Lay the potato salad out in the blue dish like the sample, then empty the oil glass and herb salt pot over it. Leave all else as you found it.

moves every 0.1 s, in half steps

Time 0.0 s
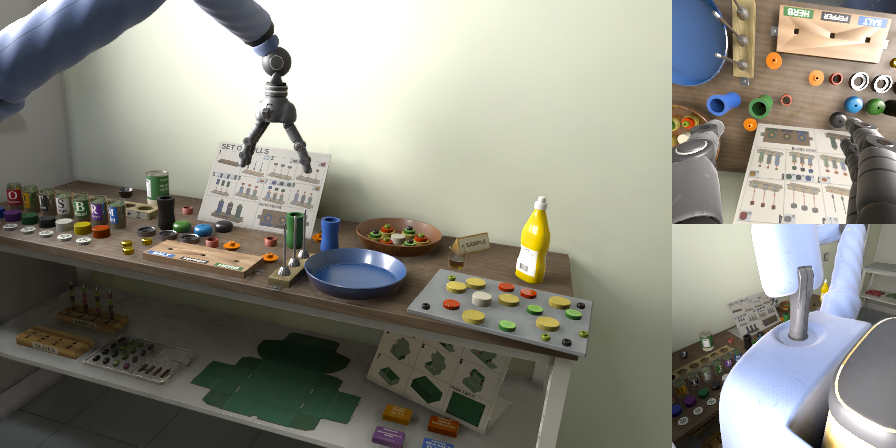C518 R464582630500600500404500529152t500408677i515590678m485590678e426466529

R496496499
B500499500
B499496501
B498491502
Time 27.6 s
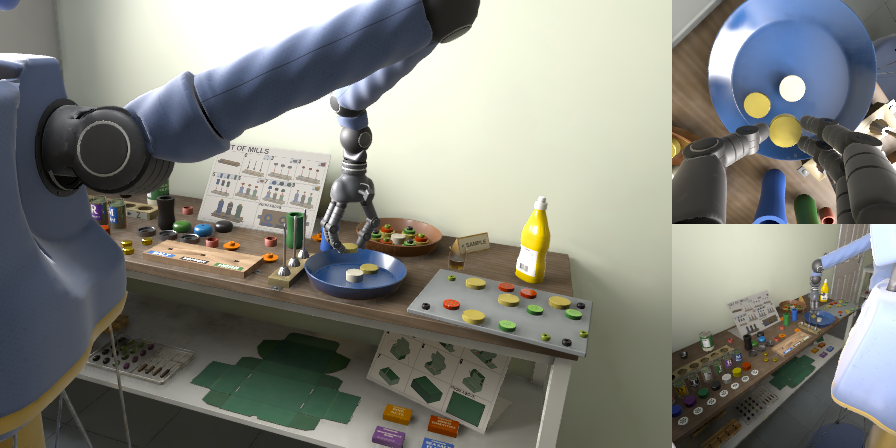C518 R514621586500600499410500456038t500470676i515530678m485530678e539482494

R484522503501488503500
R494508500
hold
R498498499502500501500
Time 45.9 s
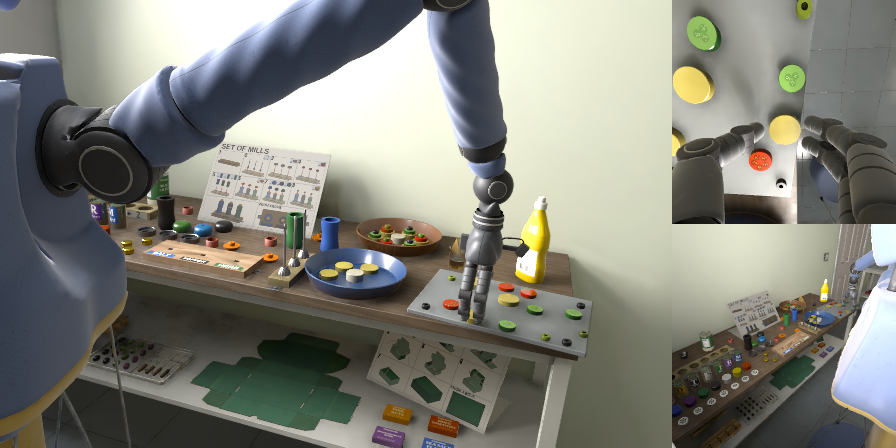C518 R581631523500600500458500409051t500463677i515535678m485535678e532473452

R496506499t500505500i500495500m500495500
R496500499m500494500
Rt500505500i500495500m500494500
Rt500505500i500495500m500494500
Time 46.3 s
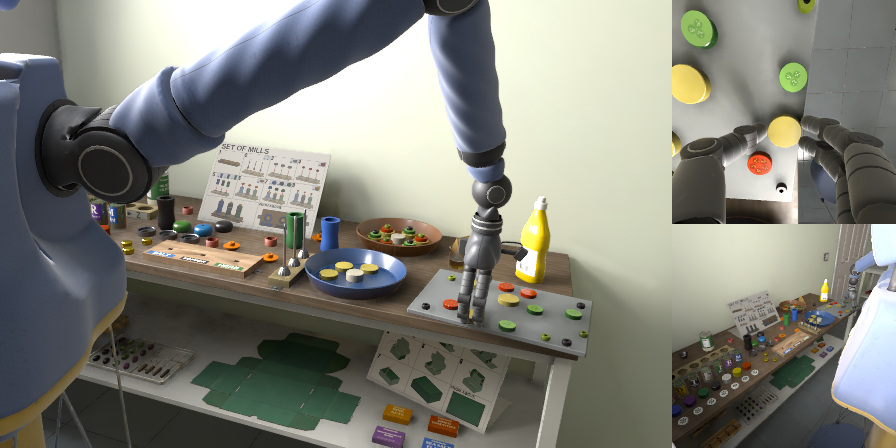C518 R581632523500600500458500409042t500467677i515531678m485531679e532473452

Rt500502500i500495500m500499500
Rt500501500i500495500
R499500497t500503499i500499499m500497499
Rt500504499i500499499m500495499
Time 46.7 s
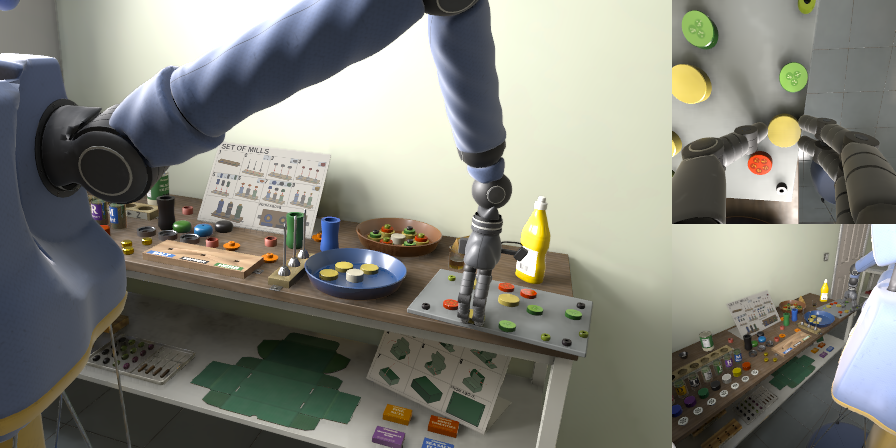C518 R581632523500600500458500409040t500467677i515528679m485530679e532473452

Rt500505499i500498499
R499498497m500496499
hold
R499494497
R498484499
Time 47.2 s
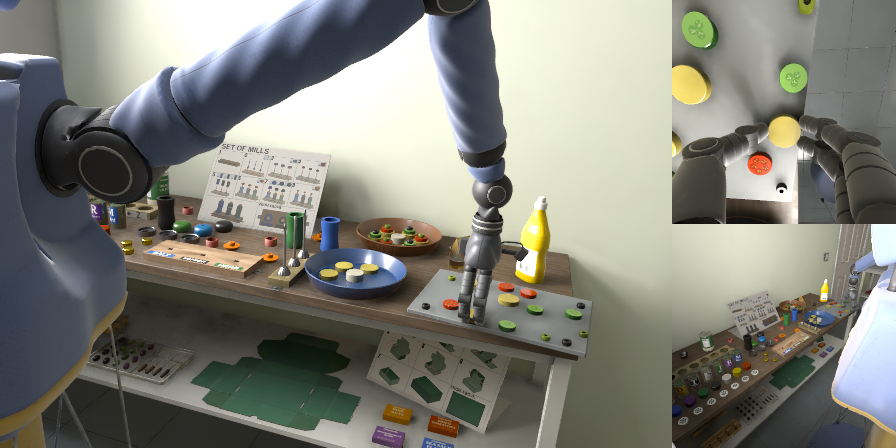C518 R581632523500600500458500409038t500468677i515529678m485529678e532473452

R498470499
R496450499
R493436502
R474436521
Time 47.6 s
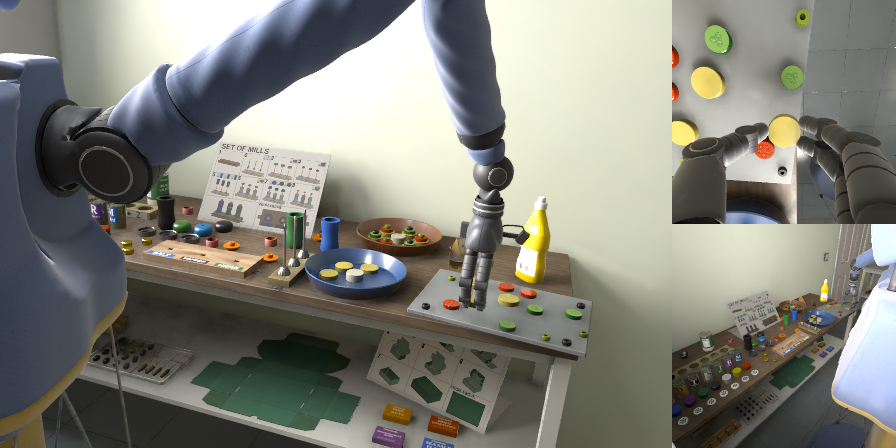C518 R580622524501600500458500409038t500468677i515529678m485529678e529468451

R454446544
R436466564499500502500
R427482571
R424494574
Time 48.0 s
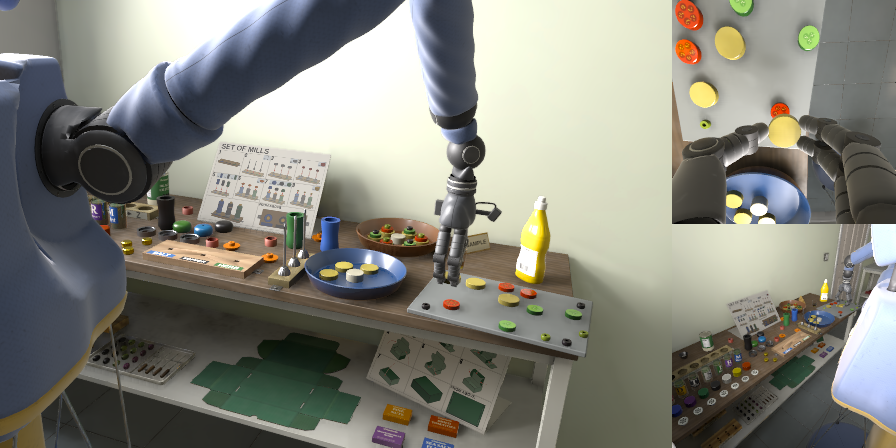C518 R567616538500600500458500409038t500468677i515529678m485529678e527465454

R424496573
R424498574
R424496574e520518548
R422498574
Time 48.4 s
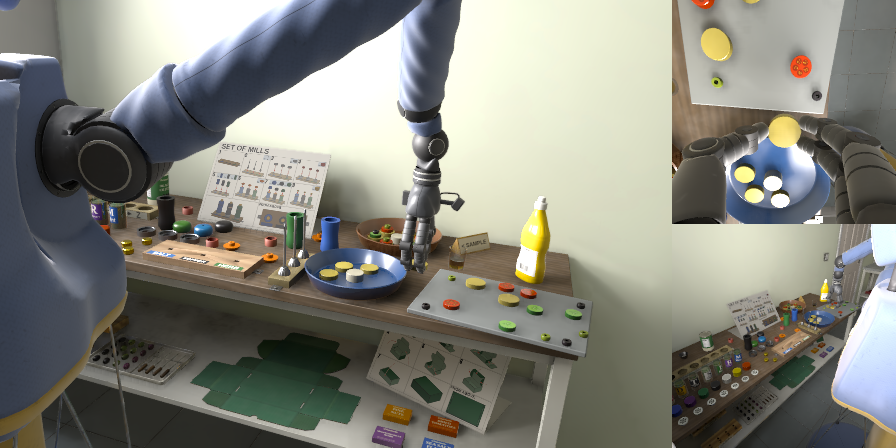C518 R551616554500600499458500409038t500468677i515529678m485529678e531468462

R424502573
R430512568
R439520560
R456530540
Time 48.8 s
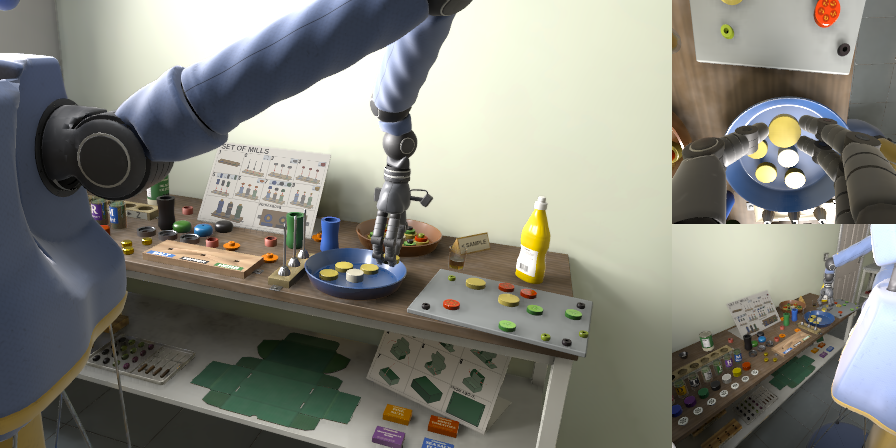C518 R538620568500600499458499409038t500468677i515529678m485529678e535473474

R474530523
R487520508
R493506502
hold
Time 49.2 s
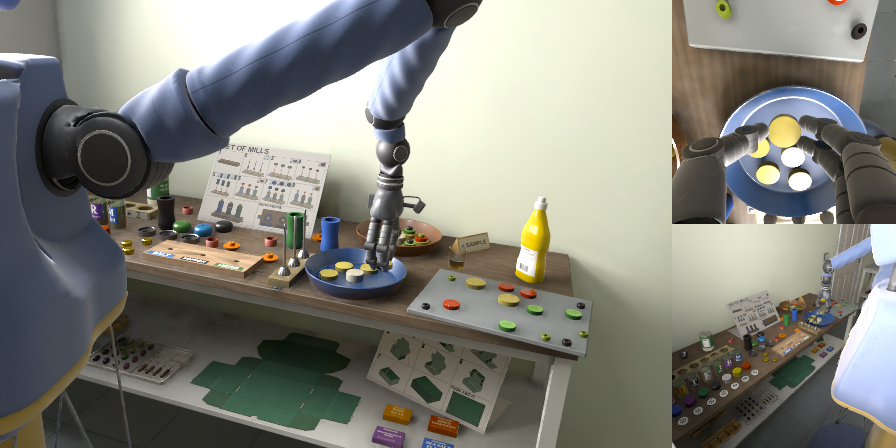C518 R536624570500600500458500409038t500468677i515529678m485529678e537477478

hold
hold
hold
R500514500
R499528502
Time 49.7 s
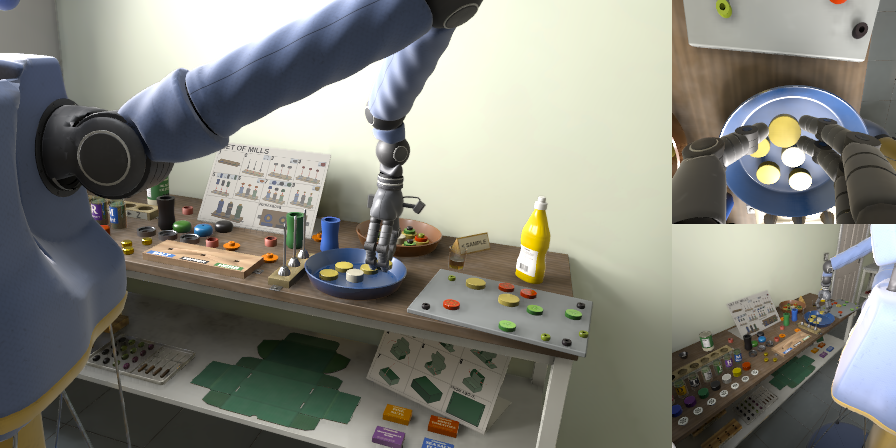C518 R536625570500600500458500409038t500468677i515529678m485529678e538477478

R499536502
R497534501
R498524499
R498512499t500503499m500498499
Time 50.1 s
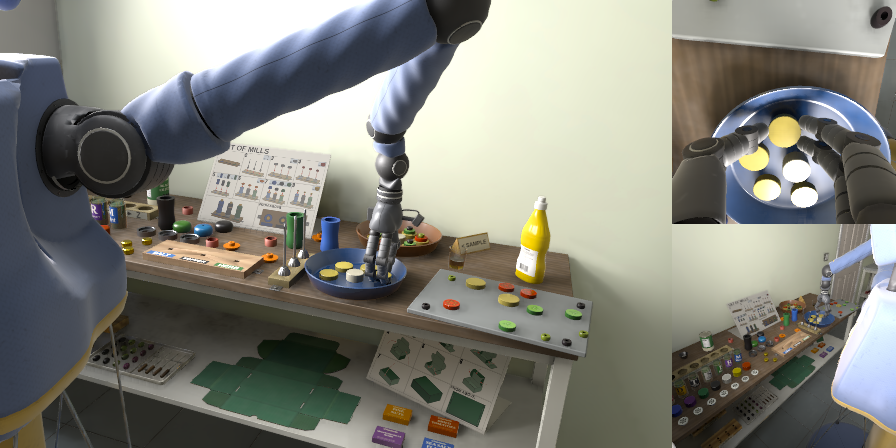C518 R536632570500600500458500409038t500468677i515529678m485529678e540482481

R498504499t500501500i500499500m500499500
R498502499t500499500i500501500m500501500
Rt500498500i500502500m500502500
Rt500497500i500504500m500503500
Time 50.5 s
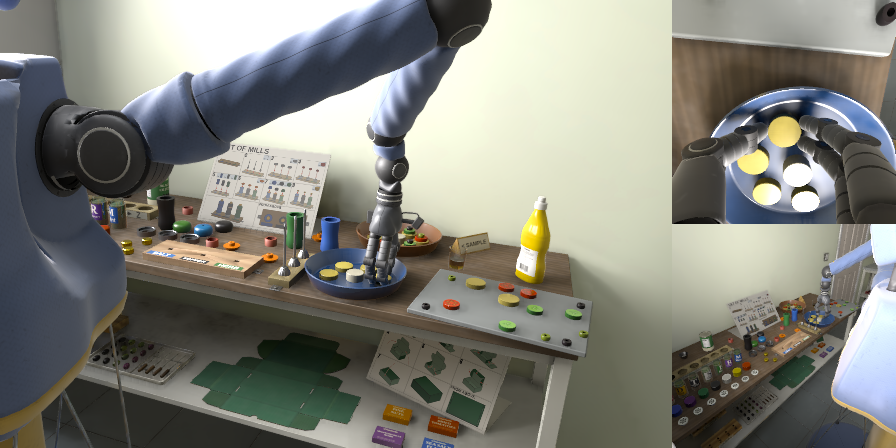C518 R536634571500600500458500409040t500467677i515530678m485530678e541483481

Rt500497500m500503500
Rt500499500i500503500m500503500
R497494497
R497482497
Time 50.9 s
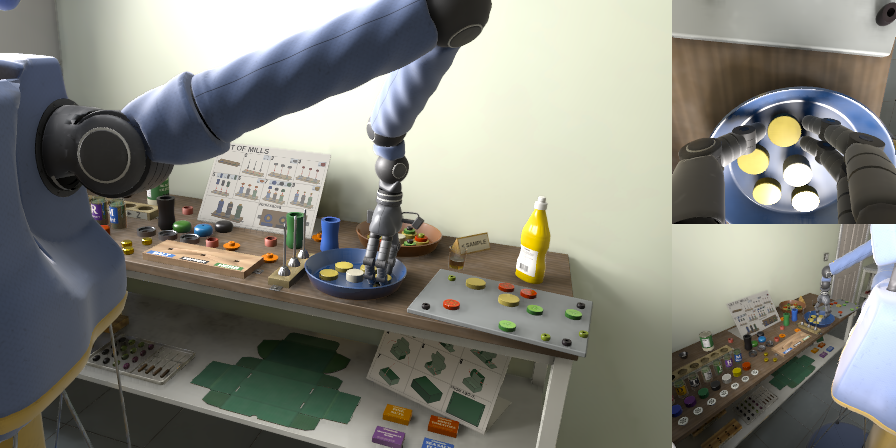C518 R536634571500600500458500409046t500465677i515533678m485533679e541483481

R498466499
R498444499500510500500e485470489
R503430499500520500500t500498500i500502500m500502500
R527430496500530500500
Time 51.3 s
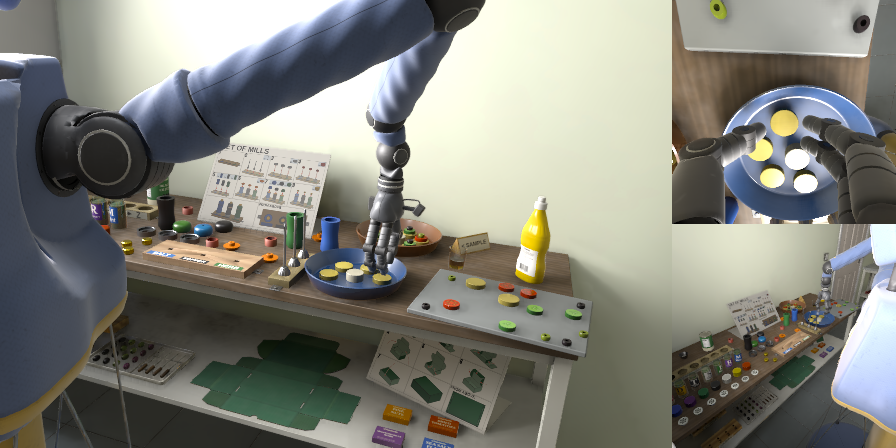C518 R536624571500600500451500413047t500465677i515534678m485534679e537477478

R555444492500536500500i500502500
R585466489500540500500
R600482490500540500500
R609492488498538499500
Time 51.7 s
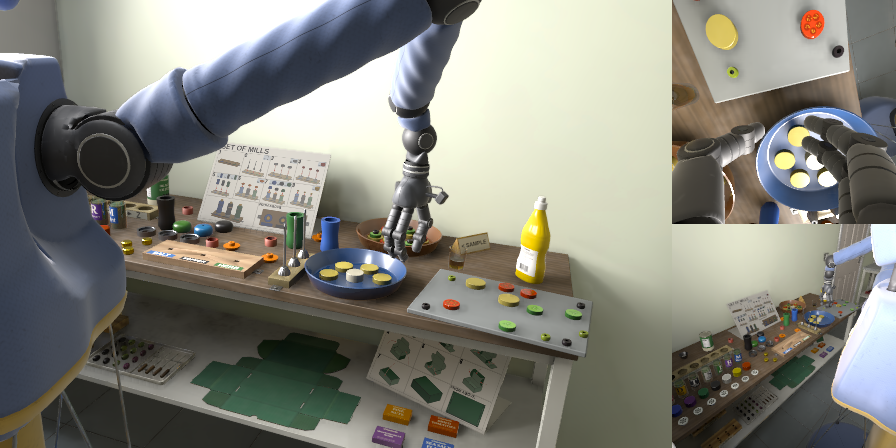C518 R552616569499600501429500429050t500463677i515536678m485536679e537476472

R611494487498538499500
R611496487501540498500
R611500487501540498500
R605508487499538497500
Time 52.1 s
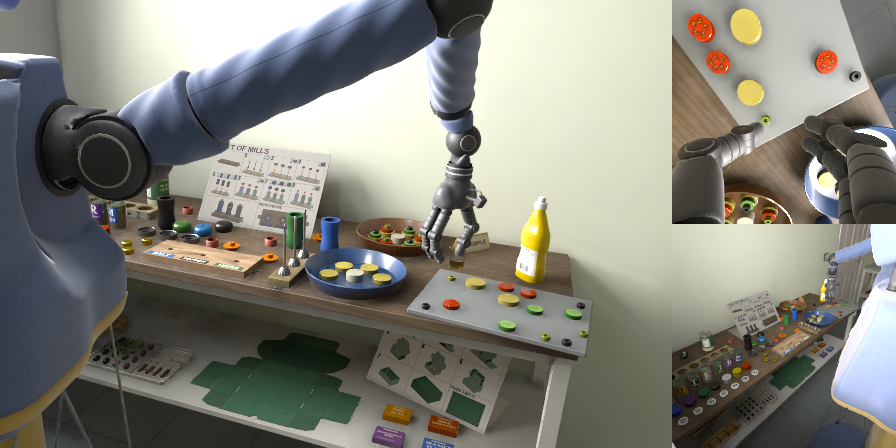C518 R576616566499600500412499452050t500463677i515536678m485536679e540481473

R593516490499538497500
R565526493499532497500
R540530494501524496500
R516520497501514496500
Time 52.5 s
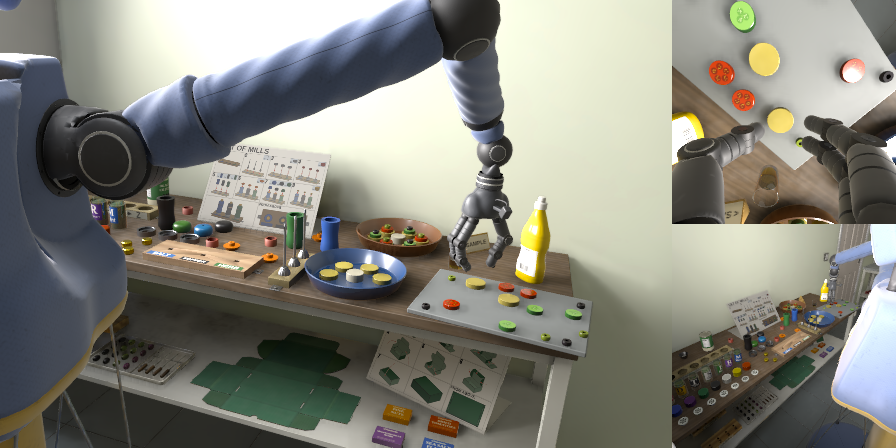C518 R592621565499600500403499474050t500463677i515536678m485536679e543489475

R503506497501506498500
R498498499
hold
hold
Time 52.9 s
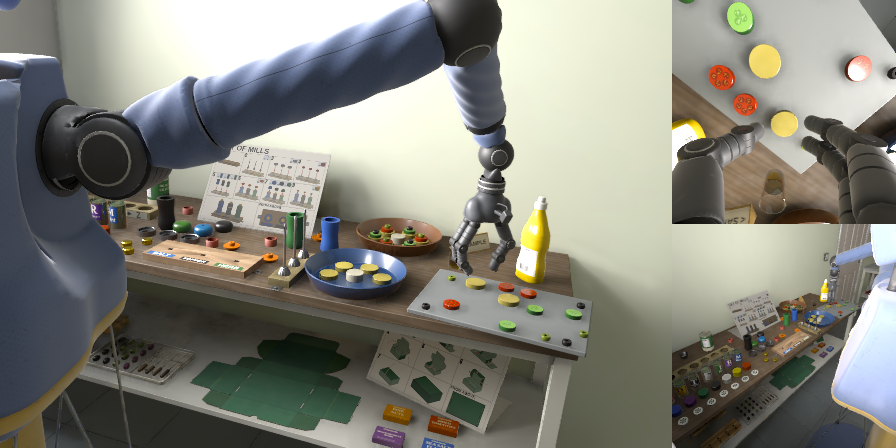C518 R593623565500600500403500477050t500463677i515536678m485536679e544490475

hold
R497516501e506514514
R497534503
R499542504499502497500
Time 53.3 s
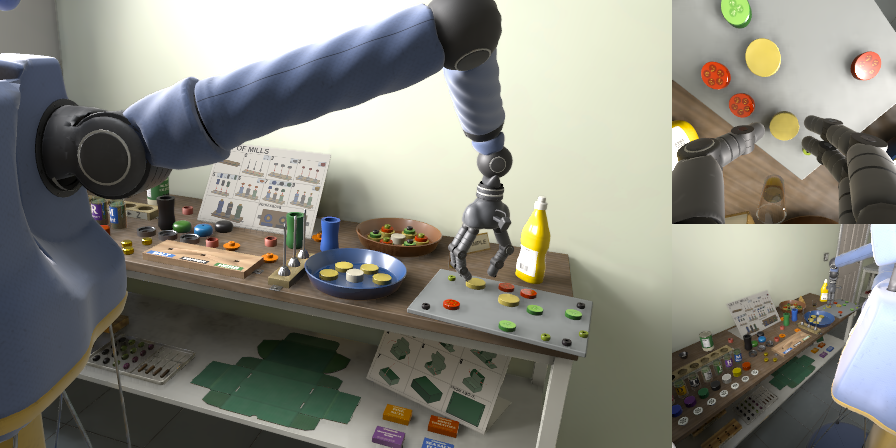C518 R592628565500600500403500477050t500463677i515536678m485536679e545492477

R499536502
R498520499
R496506499t500505500i500495500m500495500
Rt500506500m500494500
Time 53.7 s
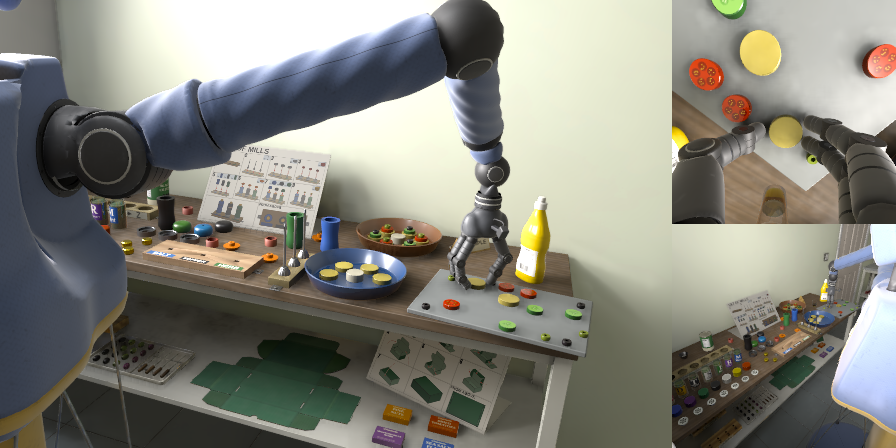C518 R592632566501600500403500478046t500465677i515533678m485534679e546495478

R498500499t500506500i500495500
Rt500506500i500495500m500494500
Rt500501500i500495500m500499500
Rt500502499i500499499m500498499
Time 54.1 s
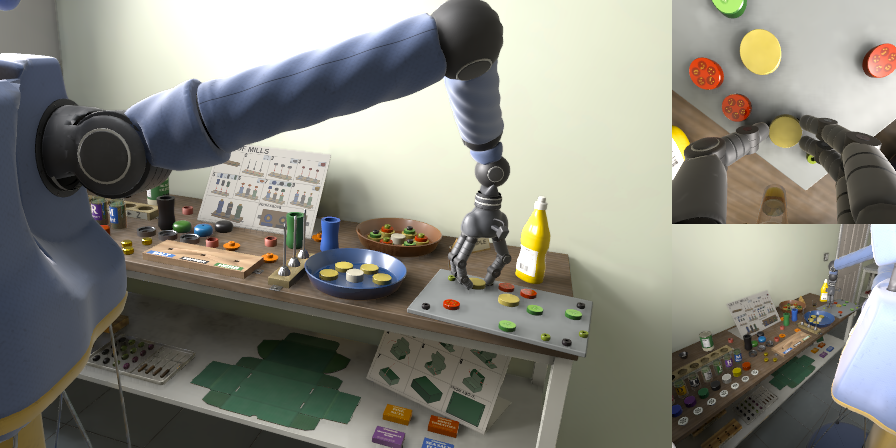C518 R593632566500600500403500478040t500468677i515529679m485532679e546495478

R499500497500500500500t500505499i500498499m500496499
Rt500505499
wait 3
R497498497
hold
R496496499
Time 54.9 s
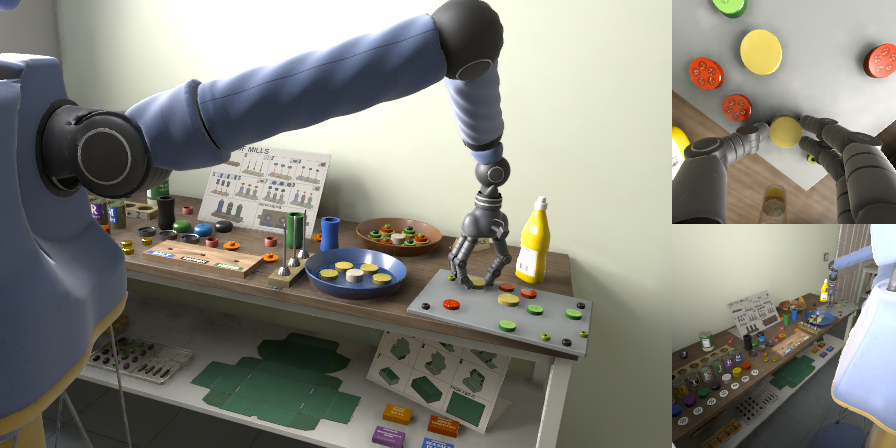C518 R593632566500600500403500477039t500470677i515530678m485531678e546495478

R496484499
R497468497
R497446497
R490434497500502500500
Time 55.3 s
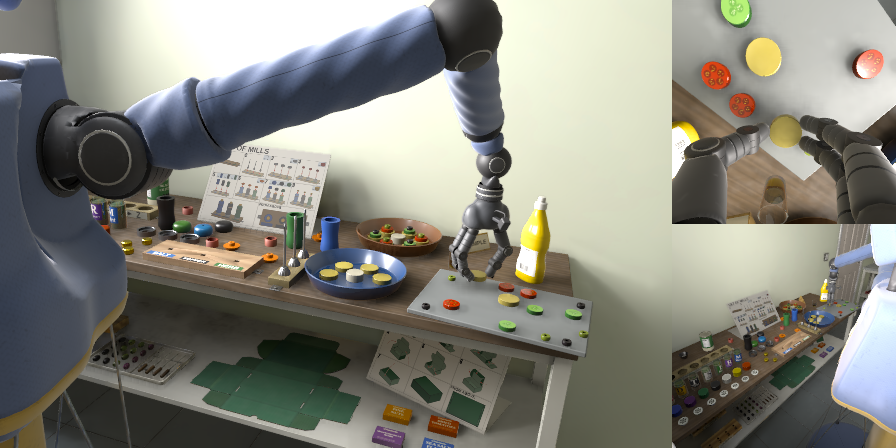C518 R592625566500600500403500478038t500470677i515530678m485531678e545492477

R462434494500504500500
R430448490500506500500
R406466485500506500500
R394482483500506500500
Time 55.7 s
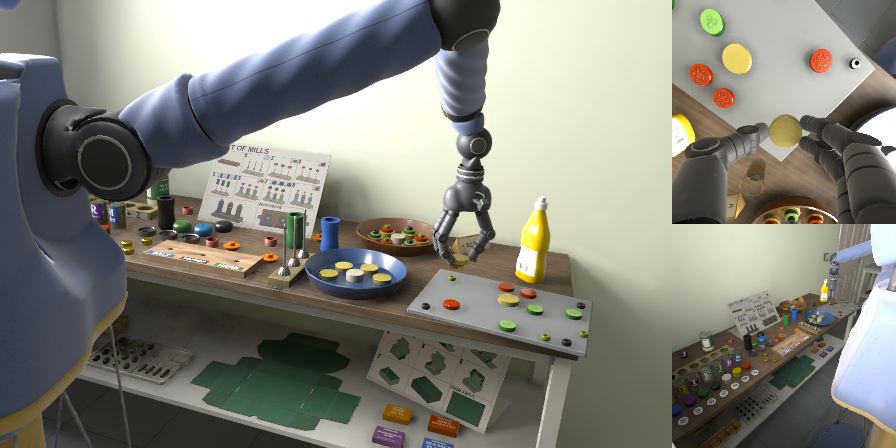C518 R577616564501600500402501482038t500470677i515530678m485531678e541485470

R388494481499504502500
R388496481499504502500
R388498481499506502500e494494479
R388498481499506502500
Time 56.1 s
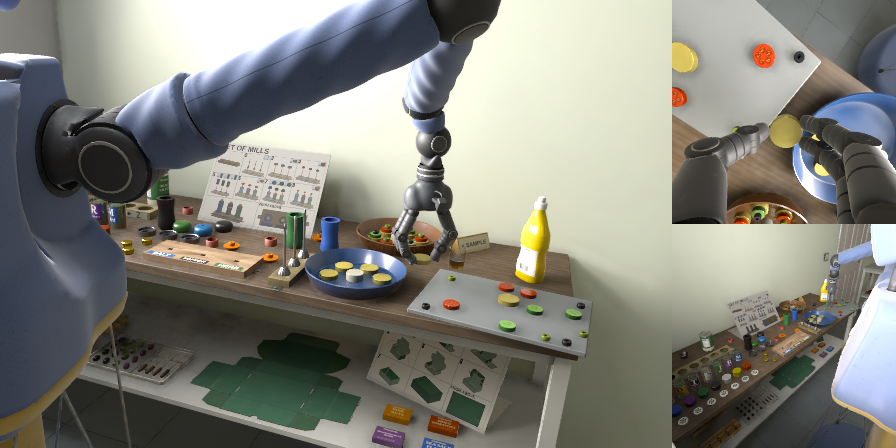C518 R554616560502600500401502486038t500470677i515530678m485531678e539482462

R390500484499504502500
R390502484499504502500
R398512484499506504500
R409520484499506504500
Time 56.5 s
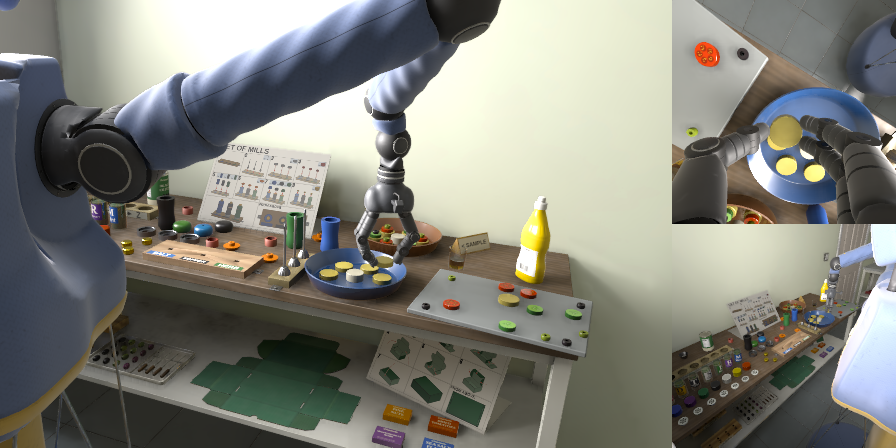C518 R533618557501600500401501489038t500470677i515530678m485531678e539482460

R436530490499504502500
R462532494
R482522496499502502500
R492508498
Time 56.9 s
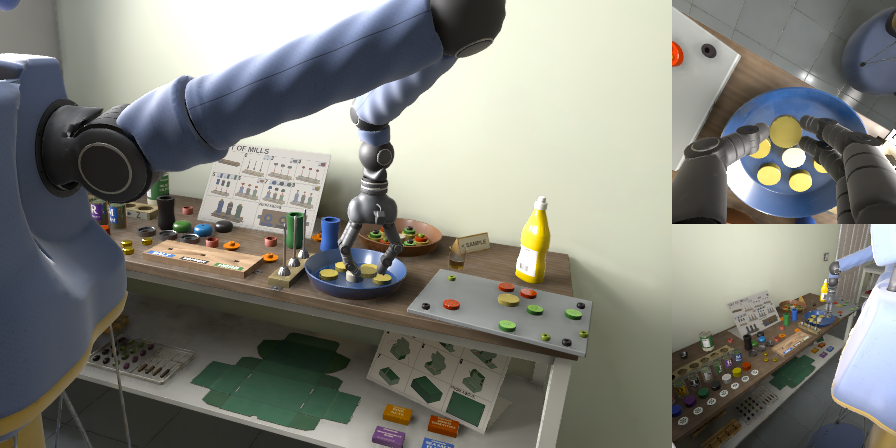C518 R526624556500600500400500491038t500470677i515530678m485531678e541486461

hold
hold
hold
R501512498
R501528498
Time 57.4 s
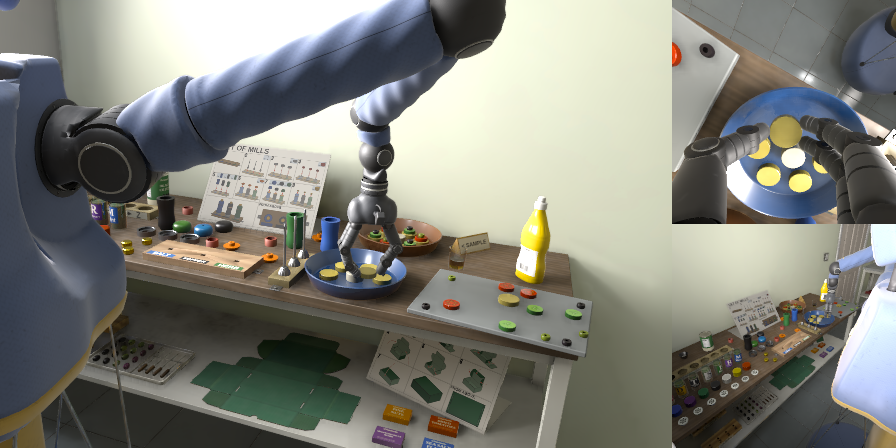C518 R526625556500600500400500491038t500470677i515530678m485531678e541487462

R500536500502500501500
R500534500
R498524499
R498512499t500503499m500497499
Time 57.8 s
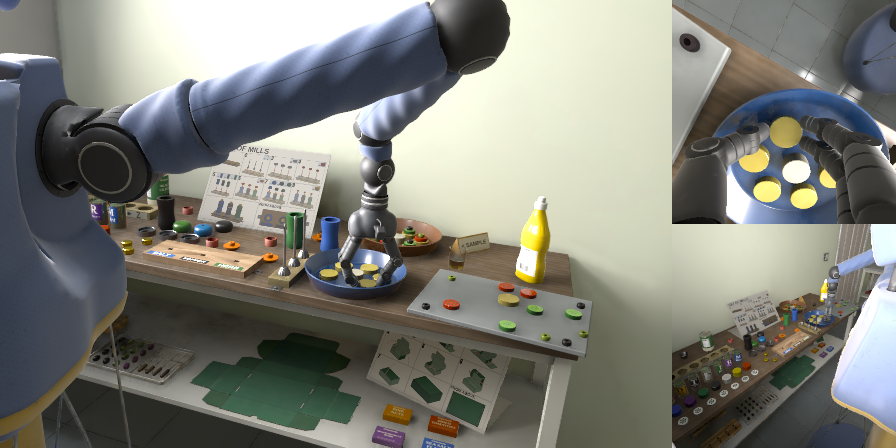C518 R526632556500600500400500491038t500470677i515530678m485531678e544492463

R498504499t500501500i500499500m500499500
Rt500499500i500501500m500501500
Rt500498500i500502500m500502500
Rt500497500i500504500m500504500
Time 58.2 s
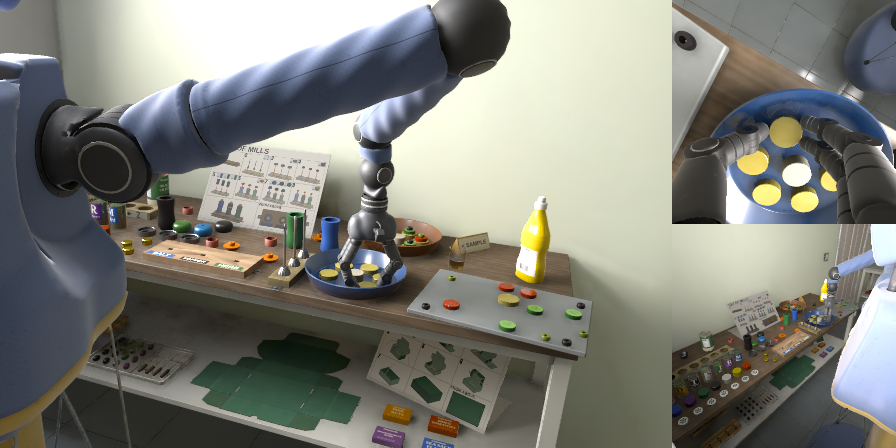C518 R526633556500600500400500491041t500468677i515531678m485533679e544493463

Rt500497500
Rt500497500i500502500m500501500
Rm500499500
R498484499
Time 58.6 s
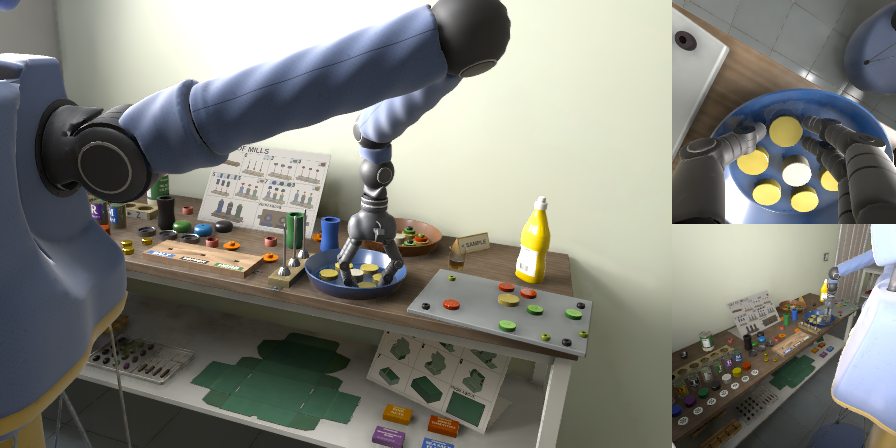C518 R526633556500600500400500491047t500465677i515533678m485535679e544493463

R498468499
R499446497500502500500e482462490
R503432497500504500500t500498500i500502500m500502500e478456485
R531432495500508500500
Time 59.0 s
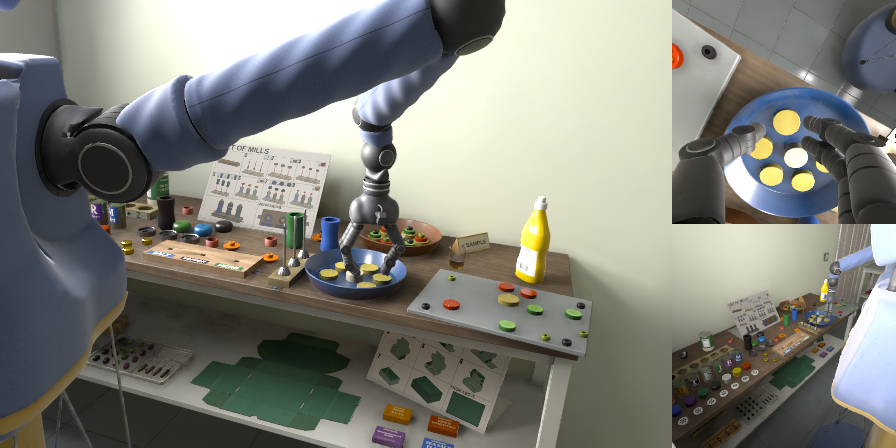C518 R527622556500600500400500493049t500464677i515534678m485535679e541485461

R564444491500510500500i500502500
R593464485500510500500
R604480485500510500500
R608492484498508499500
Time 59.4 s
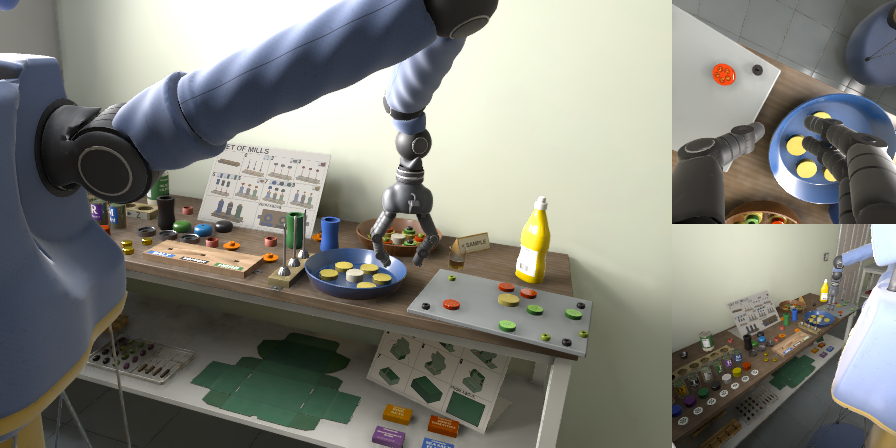C518 R547616553499600500400499501051t500463677i515536678m485536679e537480455

R608496484499508497500
R608498484501510498500
R609496482501510498500
R609496482499508497500
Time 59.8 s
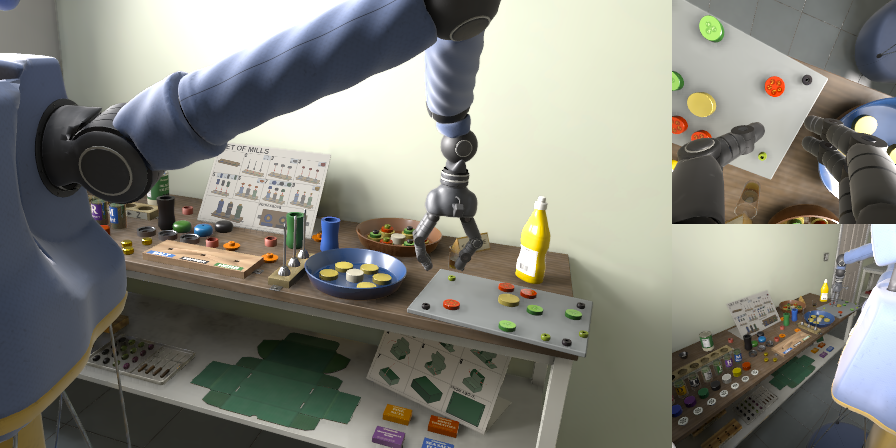C518 R570616550499600500400499507051t500463677i515536678m485536679e537481455

R608498484499508497500
R608500484501508498500e512516527
R607502481501510498500
R602506484499510496500
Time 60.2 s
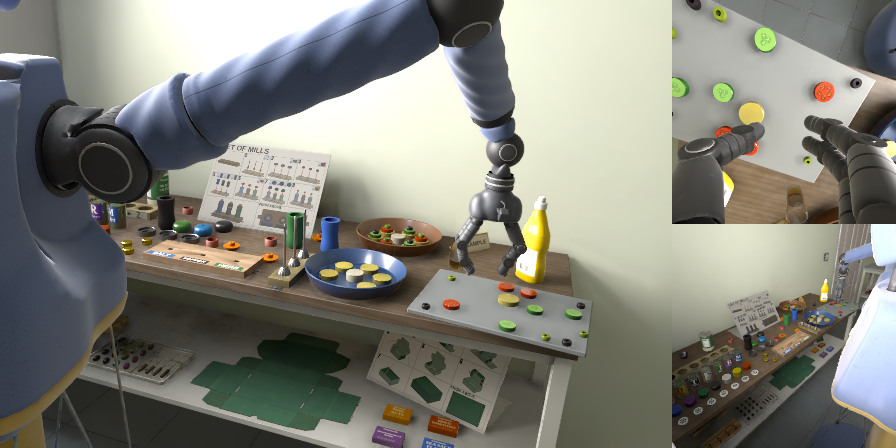C518 R594616546499600500401499514051t500463677i515536678m485536679e539483460

R590516487499508496500
R564526491501506498500
R536528493501506498500
R514520496
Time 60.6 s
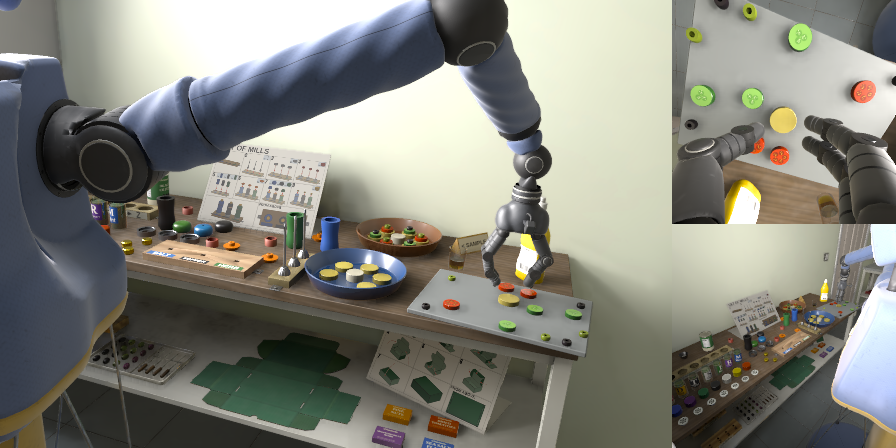C518 R606622545499600500402499518051t500463677i515536678m485536679e543489464

R504506499
hold
hold
hold
hold
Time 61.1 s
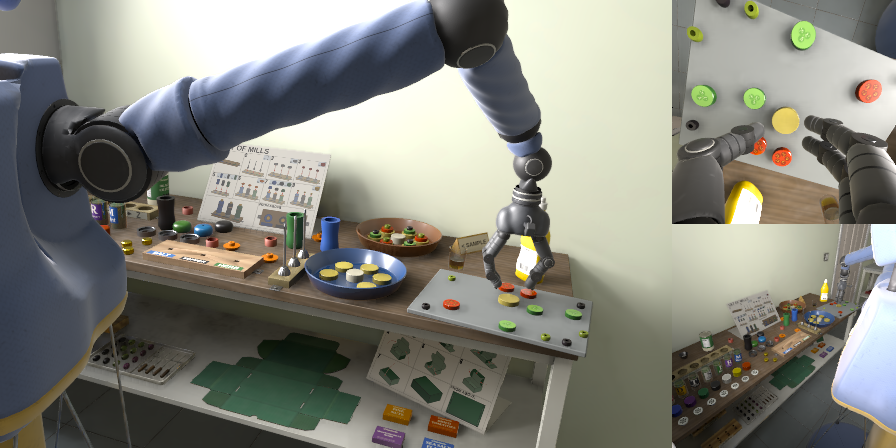C518 R607623545500600500402500518051t500463677i515536678m485536679e543490465

R497516497500502500500
R495534496
R497542497
R499534497503500499500
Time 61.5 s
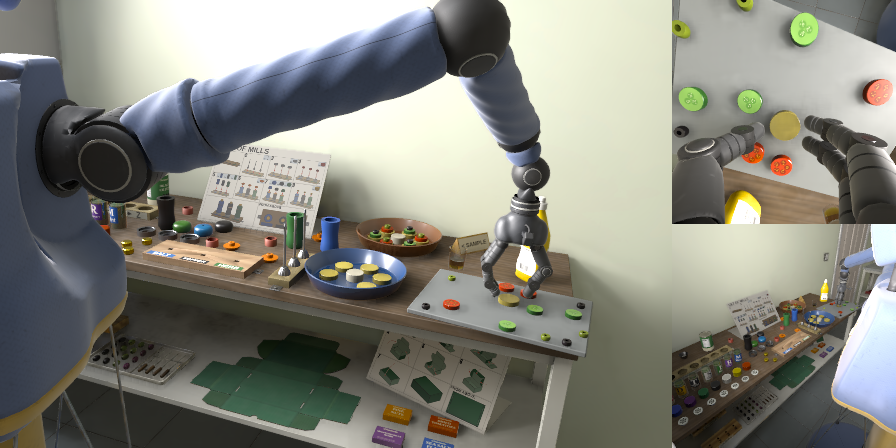C518 R606629545500600499402500519051t500463677i515536678m485536679e545494465

R497520497
R495508496t500505500i500496500m500495500
Rt500506500i500495500m500494500
R498500499t500506500i500495500m500494500
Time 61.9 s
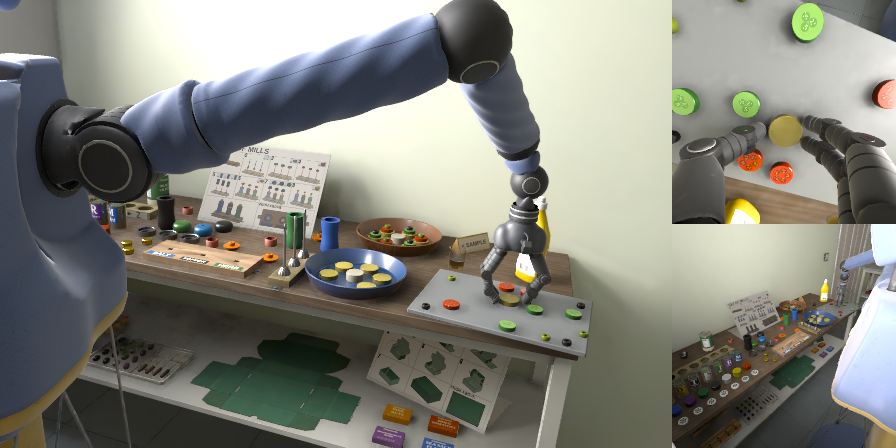C518 R606632544500600500402500519044t500466677i515533678m485533679e545495464

Rt500506500i500495500m500494500
Rt500501500i500495500m500499500
Rt500501499i500495500
Rt500505499i500499500m500496499
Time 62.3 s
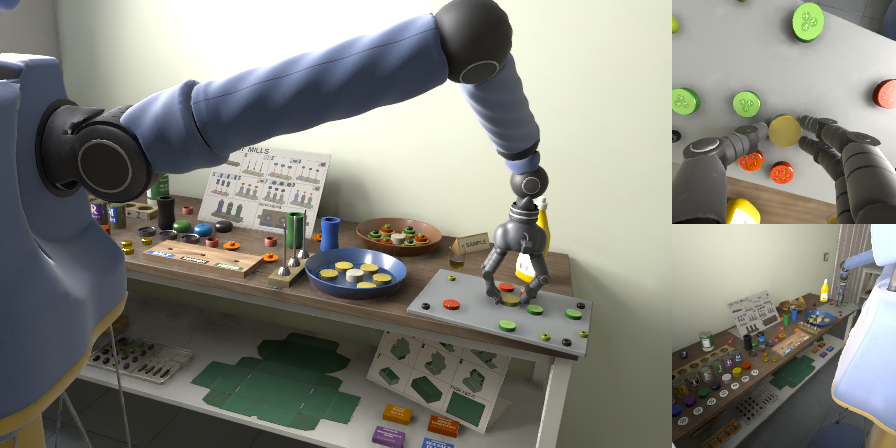C518 R606632544500600500402500519040t500467677i515529678m485531679e545495464

Rt500506499i500499499
hold
R496498499t500505499i500498499
hold
R496496499
